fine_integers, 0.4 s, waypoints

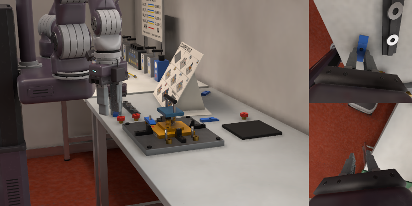R 108 -474 252, 0 -1 -100, 87 49 0, 34. L 313 305 16, 0 0 -100, 93 -37 0, 24. Base. Camera -168 -1688 592, 30 92 -26, 95 -32 -1
10832,-47399,25157,15789,27114,-74,3410,31276,30530,1607,26007,17589,-16,2370,0,0,0

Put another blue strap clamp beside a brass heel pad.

10845,-47380,25165,15794,27121,-71,3410,31493,29896,5532,25963,17651,-16,0,-11,-20,1
